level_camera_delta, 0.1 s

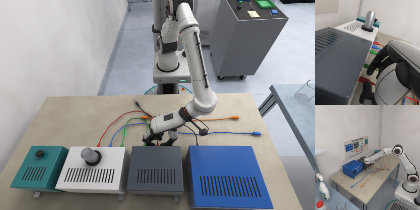R -43 656 237, -25 90 -35, -97 -25 5, 7, tips 22 47 154, 25 87 156, 9 63 93, -14 60 82, -31 58 74. Base. Camera 1564, -5 81 58, 100 6 0

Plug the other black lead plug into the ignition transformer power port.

R500489519500514498503t502498501i500502501m500500508r500497509l501499507
